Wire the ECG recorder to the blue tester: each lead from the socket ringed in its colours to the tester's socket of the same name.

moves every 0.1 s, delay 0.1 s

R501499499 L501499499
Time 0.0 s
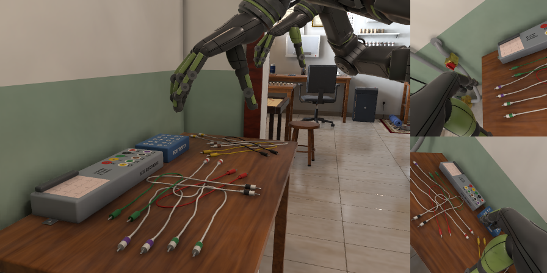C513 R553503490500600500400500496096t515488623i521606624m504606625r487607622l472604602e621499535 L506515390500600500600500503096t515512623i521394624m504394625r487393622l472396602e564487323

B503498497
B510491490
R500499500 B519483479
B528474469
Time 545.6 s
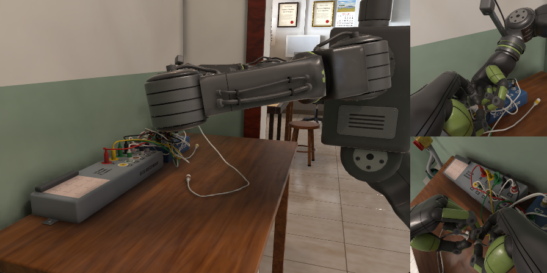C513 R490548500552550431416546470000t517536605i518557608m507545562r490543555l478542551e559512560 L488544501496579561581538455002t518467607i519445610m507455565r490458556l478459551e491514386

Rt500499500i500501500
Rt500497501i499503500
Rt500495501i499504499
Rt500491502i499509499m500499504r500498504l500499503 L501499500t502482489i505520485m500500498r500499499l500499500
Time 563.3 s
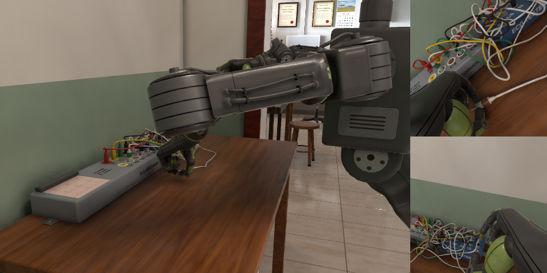C513 R519523537451576458413462532022t517521607i517573608m506543574r490540566l479539560e636502578 L485576472506599509586499449001t518465606i519444607m507455563r490458556l478458551e493515380

R478509460500501501500 L497467502505507485500
R478509460 L496467504507509481500e502480490
R478509460e447502503 L496470505508511478500e501486495
R478509460 L496476506508512476500e500498500
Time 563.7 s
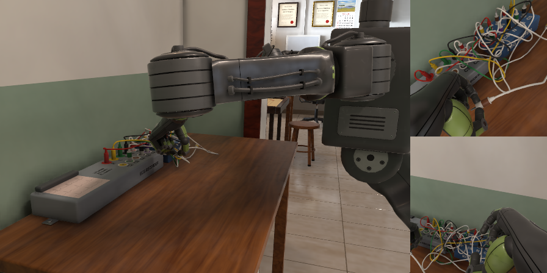C513 R510528520451576458414462533022t517521607i517573608m506543574r490540566l479539560e617503582 L484562474530594514578484440001t518465606i519444607m507455563r490458556l478458551e493508375

R478509461 L496484507507511475500
R478510461 L496489507506511475500
R479510461 L497488507505511475500
R479510461 L498486507504511477500
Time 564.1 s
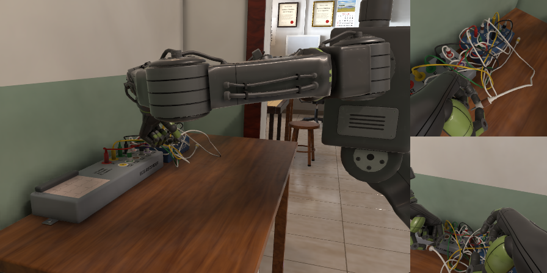C513 R500532504451576458414462533022t517521607i517573608m506543574r490540566l479539560e593505579 L483555477564576514557465426001t518465606i519444607m507455563r490458556l478458551e493509378

R479509461e451512477 L499486506503509481500
R479509462e454509474 L500487505502508484500
R482508466e462509475 L501490503501506488500
R485507472e470508477 L501494502500503493500
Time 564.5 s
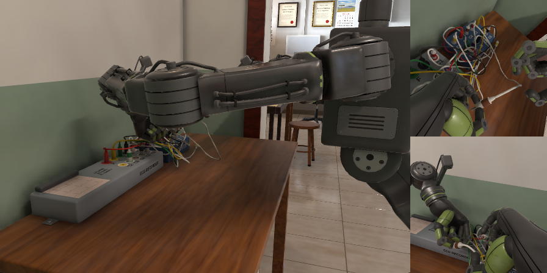C513 R490537487451576458414462533022t517521607i517573608m506543574r490540566l479539560e572510570 L483549479583555507536456418001t518465606i519444607m507455563r490458556l478458551e490513389

R490505480e480505484 L501496501500501497500
R495502487
R498500494
hold
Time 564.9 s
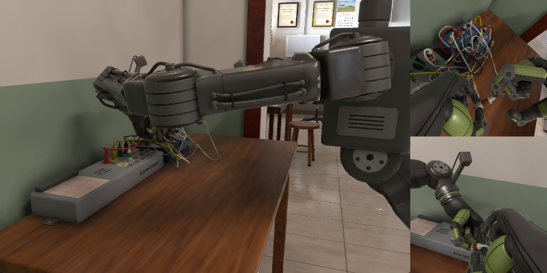C513 R486539479451576458414462533022t517521607i517573608m506543574r490540566l479539560e562513562 L483548479586551505532454417001t518465606i519444607m507455563r490458556l478458551e490514392

R501499501
hold
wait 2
R502499501
R502499502 L502499501
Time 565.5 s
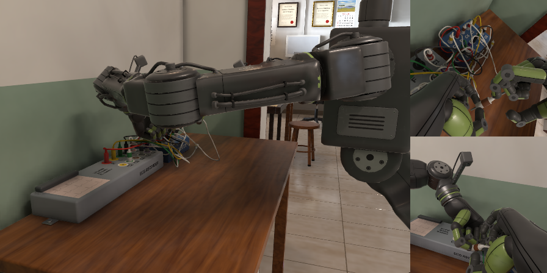C513 R486539479450576459414462533022t517521607i517573608m506543574r490540566l479539560e562513562 L483548479586551505532454417001t518465606i519444607m507455563r490458556l478458551e490514392

hold
hold
hold
R499502501501500500500t501505500i501495500
R497505503502501499500
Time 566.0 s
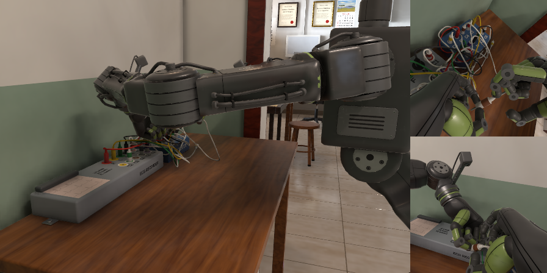C513 R486539480450576459414462533022t517521607i517573608m506543574r490540566l479539560e562513562 L483548480586551505532454417001t518465606i519444607m507455563r490458556l478458551e490514392

R494508504503501499500t500505500i500495500
R492509504503501498500i500497500
R493509502502501499500i500498500
R495507498t500501500
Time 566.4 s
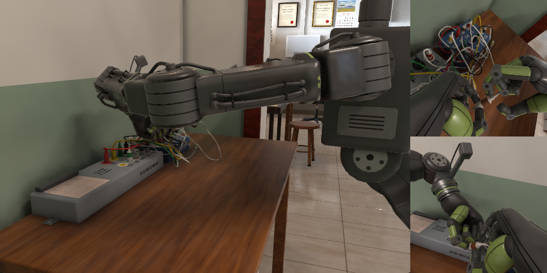C513 R483543481451579462413462533014t517526607i517567608m507543573r490540566l479539560e561513561 L483548480586551505532454417001t518465606i519444607m507455563r490458556l478458551e490514392

R497506497501500500500t500499499i500497499
R498504497t500503498i501494498m500500499r500500498l500501498
Rt500501499i500499499m500500502r499500500l500501500
Rt500501501i499502501
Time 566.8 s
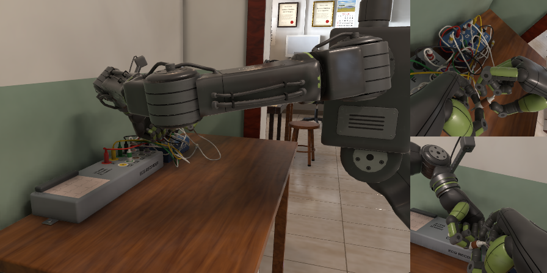C513 R481545481451579463413462532011t517527606i518563607m507543572r490540566l479539559e560515560 L483548479586551505532454417001t517465606i519444607m507455563r490458556l478458551e490514392

R501500499i499503501r500500501l500500501
Rm499501504
hold
Rt501505500i501495500
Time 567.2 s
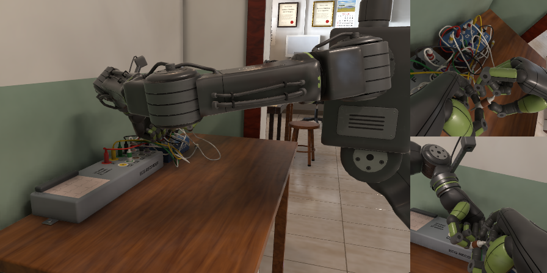C513 R481545481451579464413462532011t517528607i517565608m506543572r490540566l478539560e560515560 L483548479586551505532454417001t517465606i519444607m507455563r490458556l478458551e490514392

Rm500500501
hold
Rt500498500i500495500
Ri500495500
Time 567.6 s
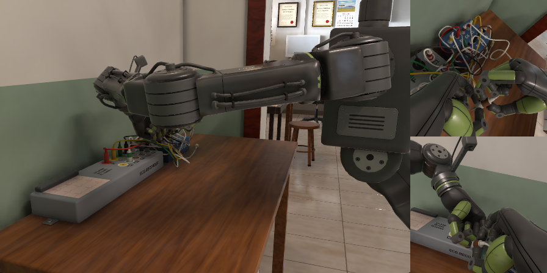C513 R481546480452579463413462532005t518532607i518561608m506543574r490540566l478539560e560515560 L483548480586551505532454417001t517465606i519444607m507455563r490458556l478458551e490514392

Ri501495500
Ri501495500
Ri501495500
Ri500495499
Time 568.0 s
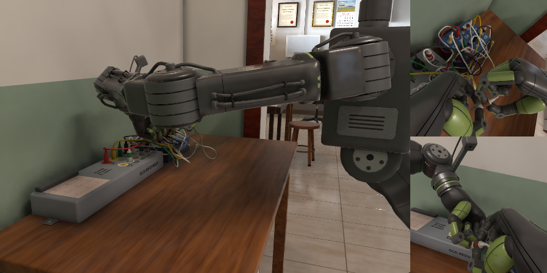C513 R481545480452579463413462532005t518529607i519555608m506543574r490540566l478539560e560515560 L483548480586551505532454417001t517465606i519444607m507455563r490458556l478458551e490514392

Rt500506498i500496498
Rt501514494i502490493m500500498r500500497l501500498
Rt502520489i504483487m500500497
Rt502521488i504480485r500500497l501500497
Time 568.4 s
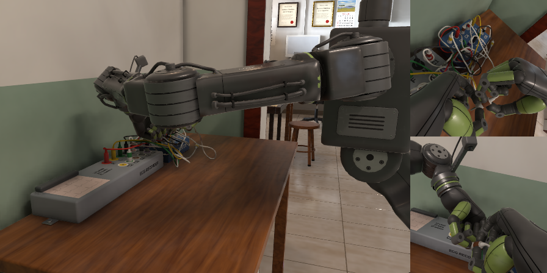C513 R481545480452579463413462532002t518532607i519554609m506543574r490540566l479539559e560515560 L483548480586551505532454417001t518465606i519444607m507455563r490458556l478458551e490514392

Rt502517490i504483488m500500497r500500497
Rt501512493i503486491m500500497r500500497l501500498
Rt501510495i502488493m500500497r500500497l500500498
Rm500500497r500500497l500500498
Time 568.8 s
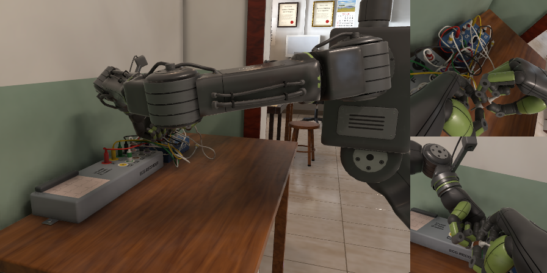C513 R481545480452579463413462532001t518533607i519555609m506544571r490540562l479539556e560515560 L483548480586551505532454417001t518465606i519444607m507455563r490458556l478458551e490514392

Rm500500497l500500498
Rm500500497r500501497l500501498
hold
hold
Rm500500497r500501499l500501498 Lt501496498i501504498
